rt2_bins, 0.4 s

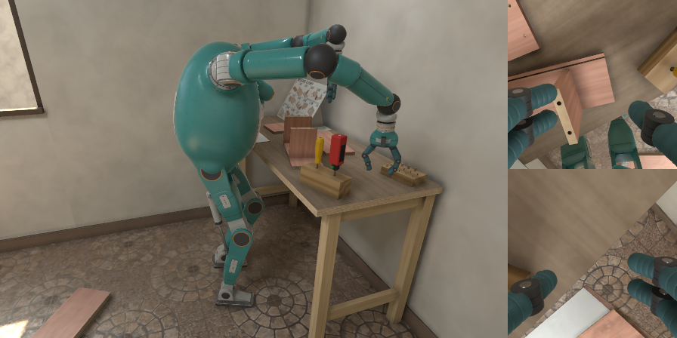R 549 -354 873, 8 5 -100, 88 -47 5, 55, tips 0 -37 145, 12 35 147, -12 36 147. L 422 -84 1074, 1 0 -100, -32 -95 0, 56, tips 0 37 146, 12 -35 147, -12 -36 147. Base. Camera 37 -1352 1325, 5 91 -41, 100 -5 1

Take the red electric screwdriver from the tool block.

0 128 128 128 128 128 128 143 128 128 128 128 128 128 128 128 128 128 128 128 128 128 128 142 128 128 128 128 128 128 128 128 128 145 93 85
